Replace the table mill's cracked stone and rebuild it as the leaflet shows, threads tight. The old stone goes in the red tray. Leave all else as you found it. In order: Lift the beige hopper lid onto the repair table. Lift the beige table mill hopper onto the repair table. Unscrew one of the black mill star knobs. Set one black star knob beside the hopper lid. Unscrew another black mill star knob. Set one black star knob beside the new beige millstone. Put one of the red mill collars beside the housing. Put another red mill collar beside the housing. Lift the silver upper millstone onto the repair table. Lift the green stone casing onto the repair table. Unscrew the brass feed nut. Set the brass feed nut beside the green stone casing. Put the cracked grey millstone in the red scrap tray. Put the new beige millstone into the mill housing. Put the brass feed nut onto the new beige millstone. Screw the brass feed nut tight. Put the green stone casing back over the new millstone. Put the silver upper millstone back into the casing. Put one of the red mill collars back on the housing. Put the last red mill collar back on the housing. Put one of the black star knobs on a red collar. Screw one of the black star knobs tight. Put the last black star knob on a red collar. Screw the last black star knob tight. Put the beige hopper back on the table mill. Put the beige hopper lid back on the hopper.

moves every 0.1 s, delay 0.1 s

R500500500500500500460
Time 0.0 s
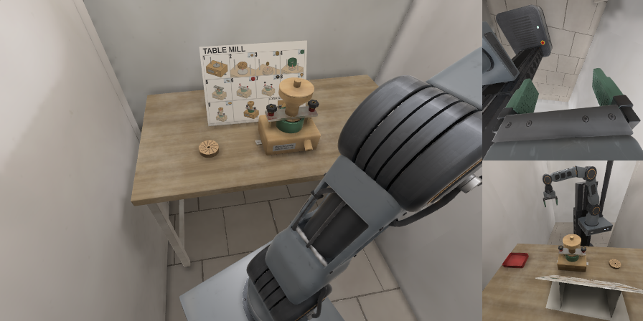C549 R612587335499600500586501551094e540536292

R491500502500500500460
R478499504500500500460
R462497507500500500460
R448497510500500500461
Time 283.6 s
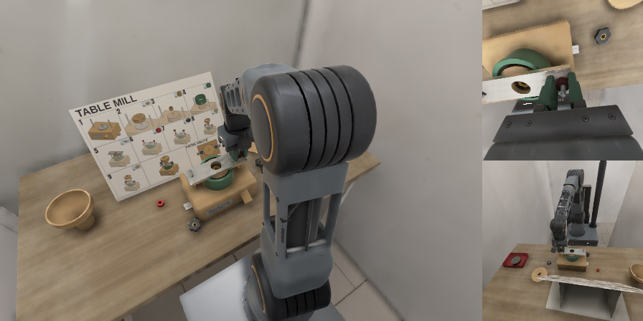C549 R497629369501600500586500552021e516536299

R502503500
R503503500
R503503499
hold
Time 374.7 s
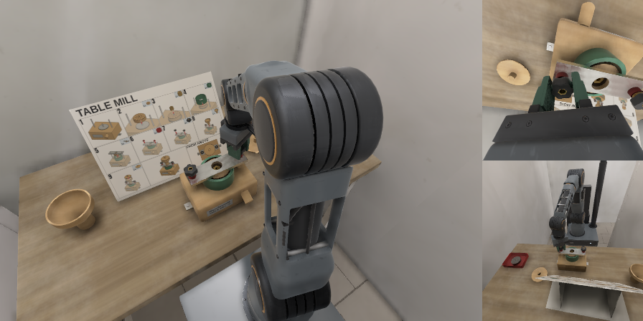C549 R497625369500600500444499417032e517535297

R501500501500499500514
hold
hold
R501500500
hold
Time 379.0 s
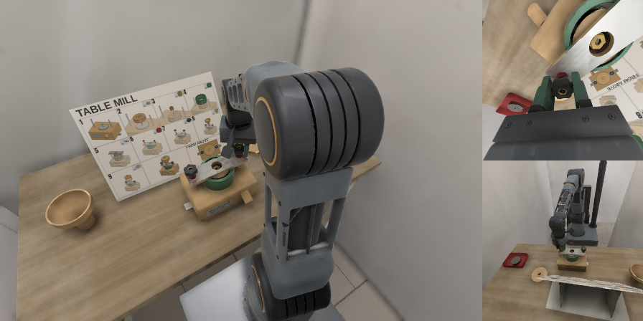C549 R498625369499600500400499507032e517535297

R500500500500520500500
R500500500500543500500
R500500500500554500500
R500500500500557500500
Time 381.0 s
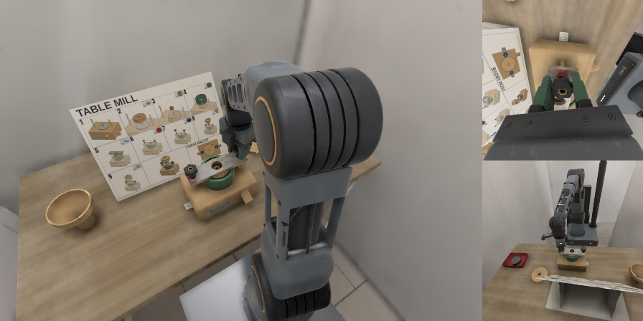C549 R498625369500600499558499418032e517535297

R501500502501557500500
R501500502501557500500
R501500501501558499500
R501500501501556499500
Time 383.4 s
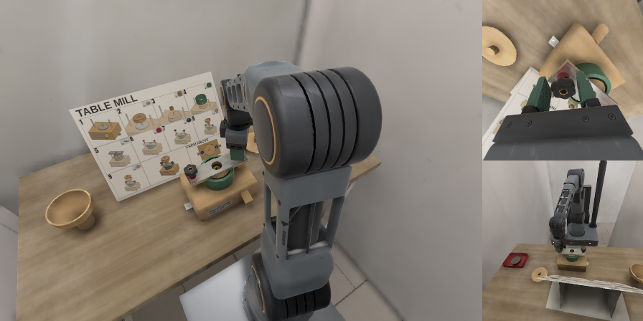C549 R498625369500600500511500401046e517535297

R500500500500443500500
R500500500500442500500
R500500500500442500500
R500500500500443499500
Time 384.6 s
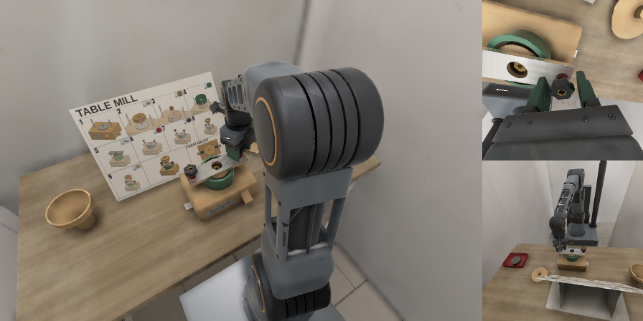C549 R498626369500600500540500592046e517535297

R500500500500443499500
R500500500500442499500
R500500500500442500500
R500500500500443500500
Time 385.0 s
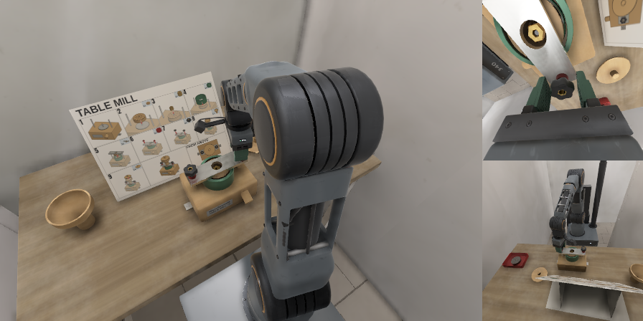C549 R498626369500600500446500584046e517535297

R500500500500443500500
R500500500500443499500
R500500500500448499500
R500500500500469500500
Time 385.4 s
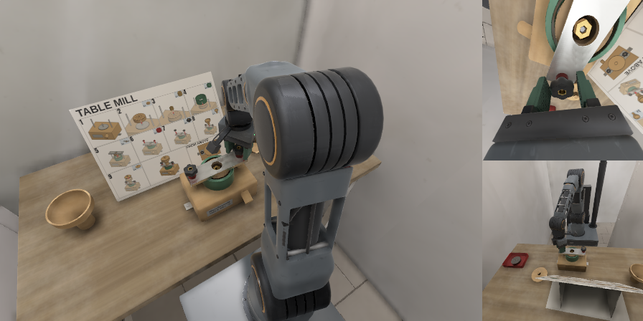C549 R498626369500600500403500525046e517535297

hold
hold
R500499500500500500460
R500499500500500500460
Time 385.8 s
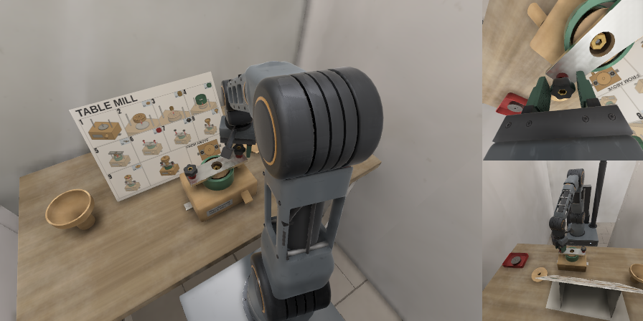C549 R498626369500600500400500507046e517535297

R500500500500500500460
hold
R500500500500500500462
hold
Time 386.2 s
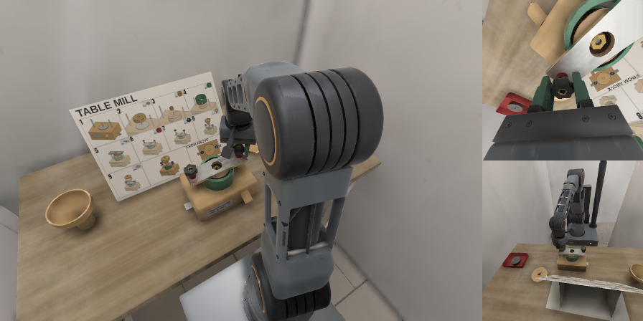C549 R498626369500600500400500507032e517535297

hold
R500500500500514500500
R500500500500536500500
R500500500500548500500
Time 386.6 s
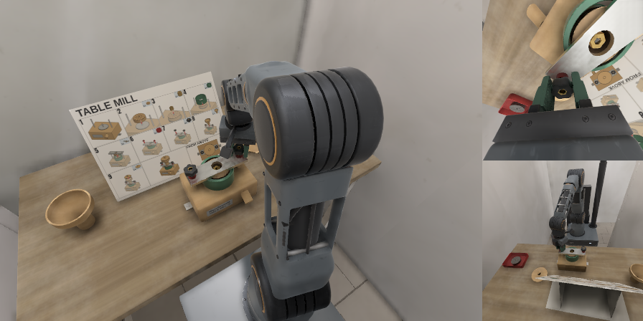C549 R498626369500600500403500523032e517535297

R500500500500552501500
R500500500500552501500
R499500500500552501500
R499500501500553501500
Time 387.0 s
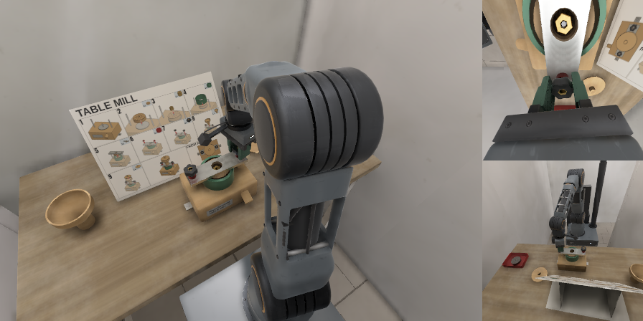C549 R498626369500600500447500585032e517535297

R499500501500553501500
R499500501501552501500
R499500501501552501500
R499500501501552501500
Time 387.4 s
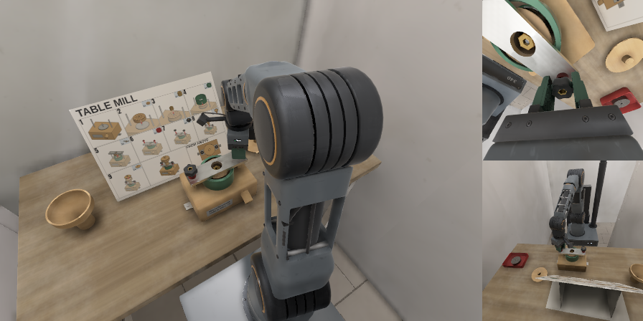C549 R498626369500600500523500597032e517535297

R499500502501553501500
R499500502501553501500
R499500502501552500500
R499500502501552500500
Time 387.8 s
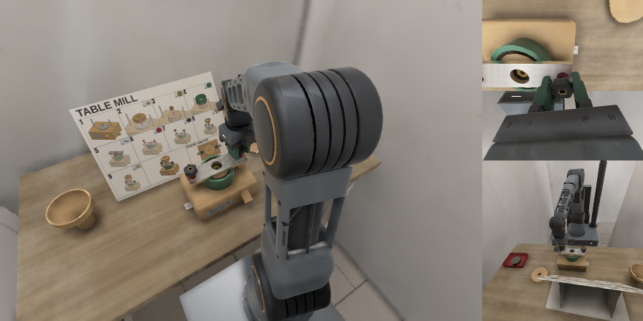C549 R498626369500600499586500551032e517535297

R500500502501553500500
R500500502501553500500
R500500502501552500500
R500500502501552500500
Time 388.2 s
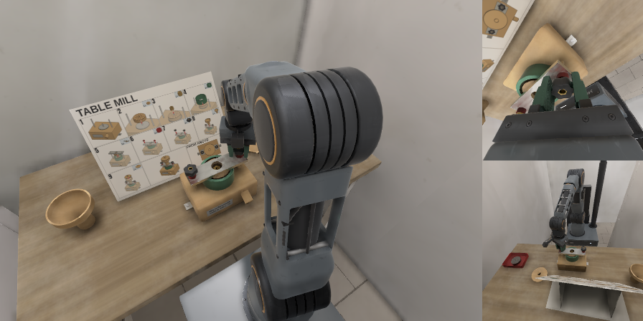C549 R498626369500600499597500474032e517535297

R500500502501552500500
R501500502501543500500
R501500502501528499500
R501500502501519499500
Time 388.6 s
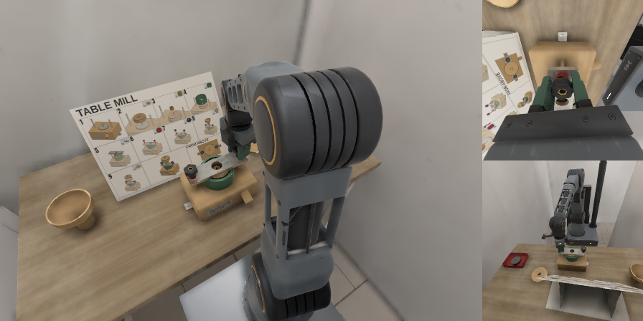C549 R498626369500600499559499419032e517535297

R501500502501516499500
R501500502501515499500
R501500502501515499500
R501500502501515499500
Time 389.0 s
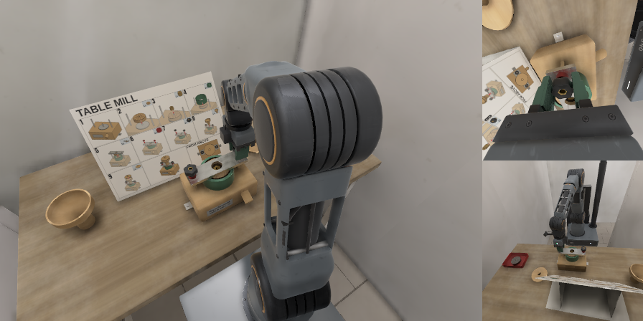C549 R497626369500600499538499407032e517535297

R501500502501515499500
R501500502501513499500
R501500502501509499500
R501500501501506499500
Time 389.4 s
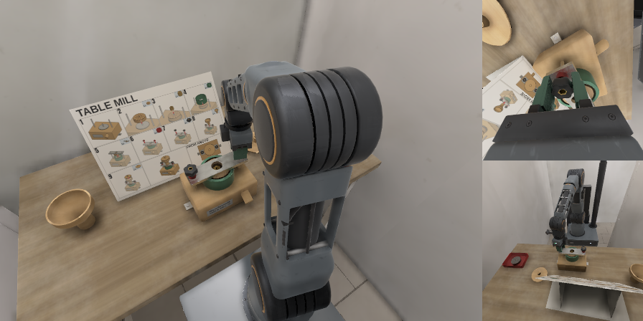C549 R497626369500600499519499402032e517535297

R501500501501506499500
R501500501501506499500
R501500501501506499500
R501500501500506499500
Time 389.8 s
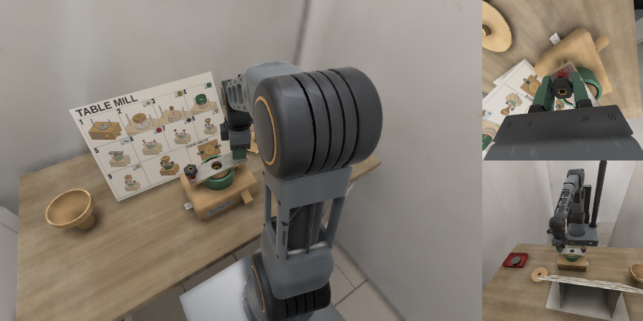C549 R497626369500600499511499401032e517535297

R501500501501506500500
R501500501500506500500
R501500501500506499500
R501500501500506499500
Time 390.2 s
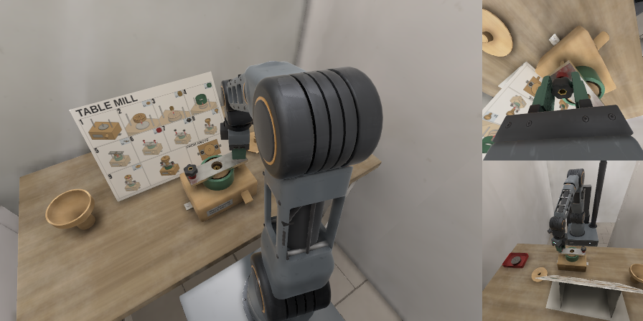C549 R497626369500600499504499400032e517535297

R500500500500498500500
hold
hold
hold
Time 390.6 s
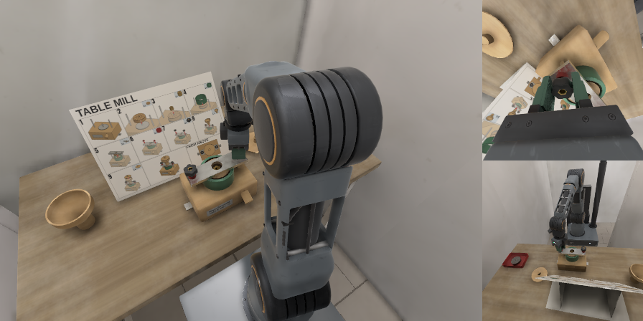C549 R497626369500600499504499400032e517535297

hold
R500500500500499500517
hold
hold
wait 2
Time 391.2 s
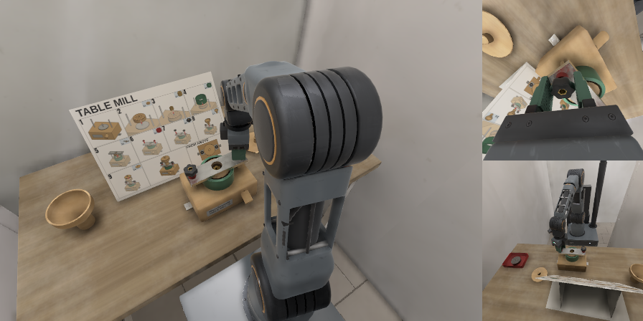C549 R497626369500600499505499400047e517535297

hold
R500494500
R500482500
R498470499
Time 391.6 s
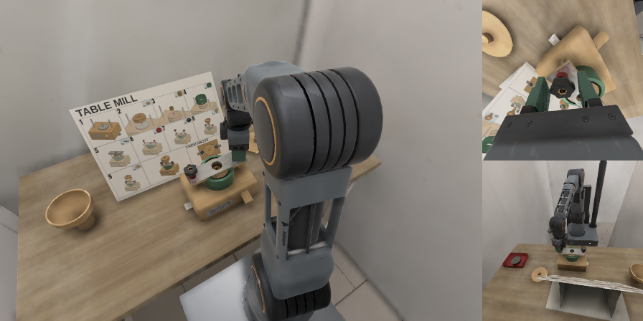C549 R497624369500600499505499400049e517535295

R495461497
R488462493500491500500
R479473487500473500500
R471485483500459500500
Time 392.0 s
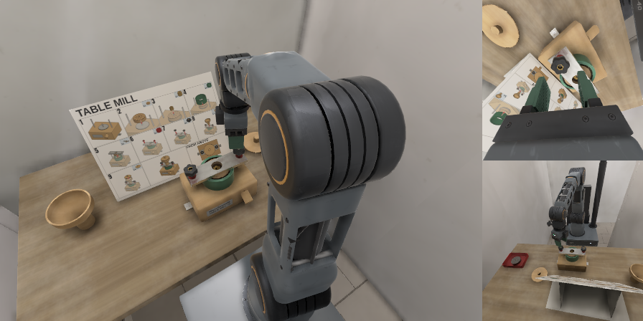C549 R493608366500600500516500401049e518534288

R468493481500453500500
R467496480500451500500
R467497481500451500500
R468499481499452500500
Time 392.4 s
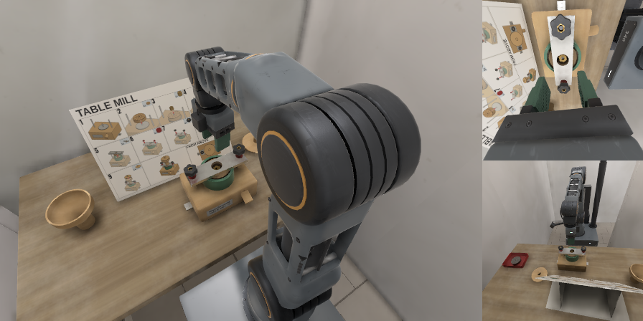C549 R480605358500600500577500436049e518534285

R468503481499453500500
R473514484500464501500
R481529489500482501500
R490536494
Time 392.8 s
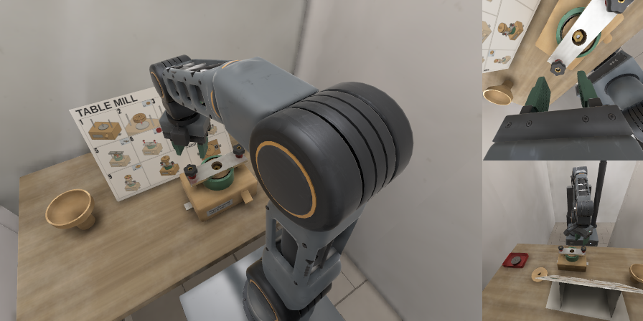C549 R467609350500600500600500490049e516534287

R496536498
R500531500
R501524501
R500514500500500500500
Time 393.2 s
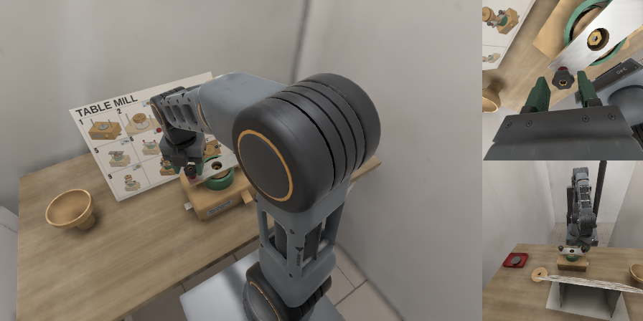C549 R466624349500600500600500492049e512535291

R500505500
hold
hold
R500500500
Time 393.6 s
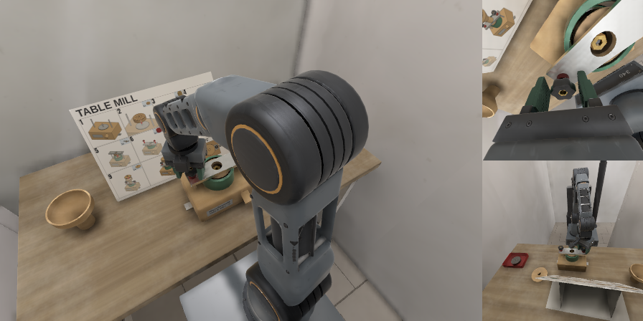C549 R466626349500600500600500492049e512535292

R500500500500500500460
R500500500500500500460
R500500500500500500460
hold
R500500500500500500460
R500500500500500500462
hold
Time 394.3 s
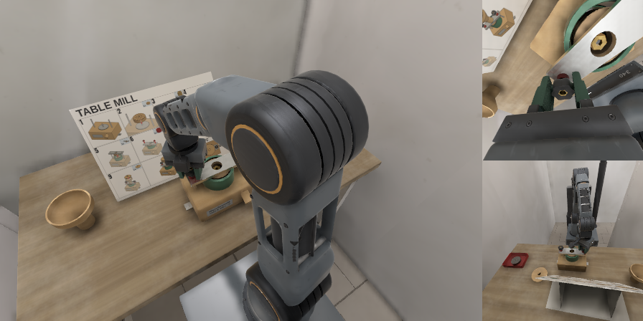C549 R466626349500600500600500492032e512535292

hold
R499500500500503500500
R499500500500510500500
R499500500500515500500
R500500500500499500500
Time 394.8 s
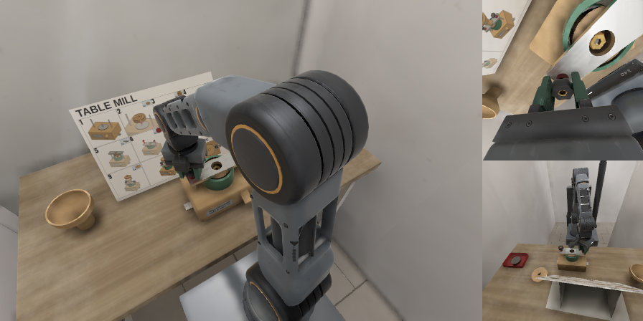C549 R466626349500600500598500481032e512535292

hold
hold
hold
hold
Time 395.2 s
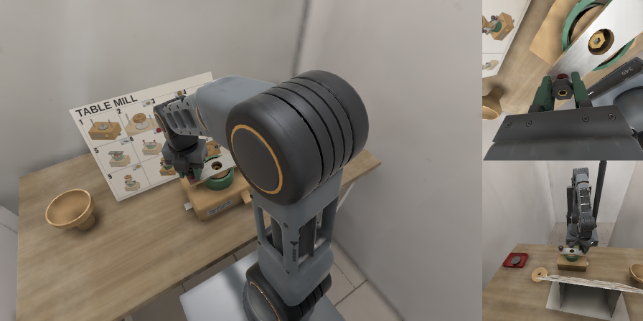C549 R466626349500600500599500487032e512535292

R500500500500499500511
hold
hold
hold
R500499500
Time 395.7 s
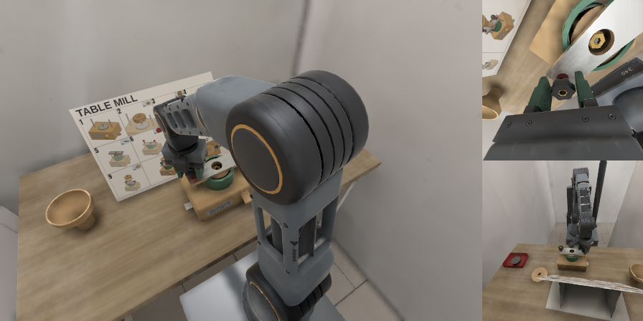C549 R466626349500600500599500487043e512535292

R500491500
R500480500
R500468500
R498460499
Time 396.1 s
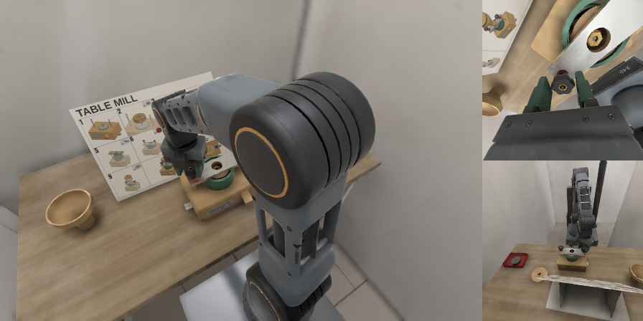C549 R466620349500600500599500487043e514534289

R484465497500497500500
R466479494500493500500
R452497492500489500500
R446511491500486500500
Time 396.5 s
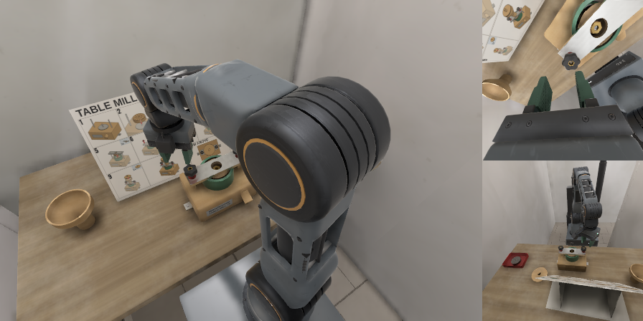C549 R456608347500600500600500495043e511535290

R444518490500484500500
R443520490500483500500
R444520490500483501500
R444520490500483501500
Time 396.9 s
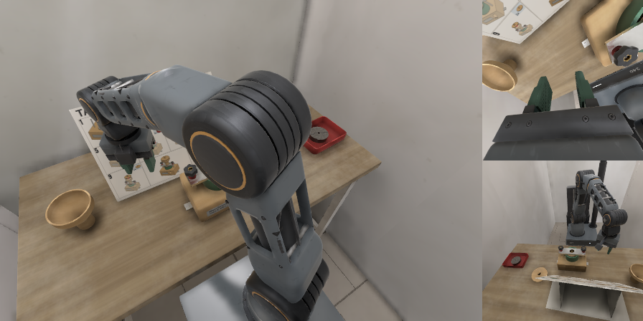C549 R432615343501600500598499518043e495540298

R443520490500483501500
R444521490500483501500
R450520491500484500500
R457519492500486500500
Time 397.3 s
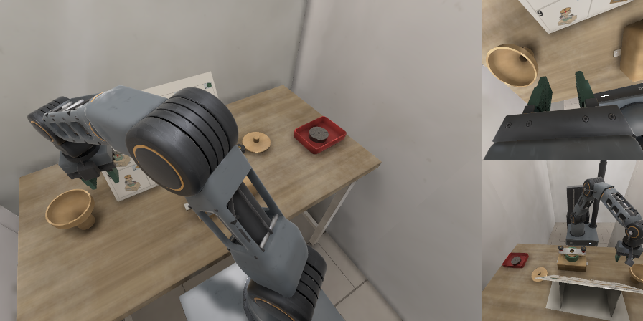C549 R408623338500600500590499543043e478550302

R469519495500491501500
R483517497500496501500
R493511499
hold
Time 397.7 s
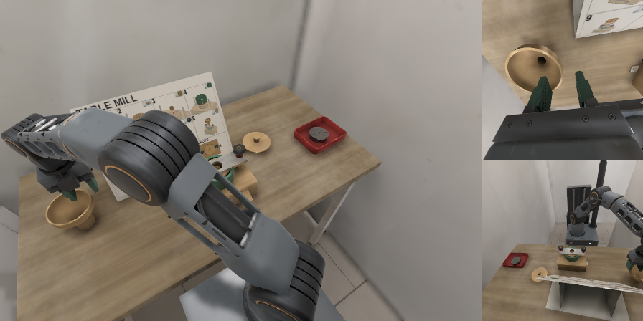C549 R396630336501600500585499553043e470556303

hold
hold
hold
R500512500500500500492
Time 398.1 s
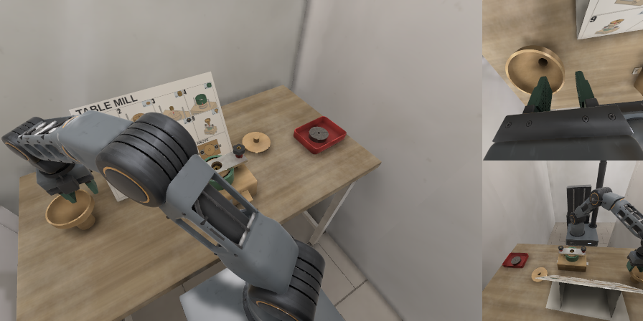C549 R396631336500600500585500553043e470556303

R500522500
R500523500
R500516500
R501509500
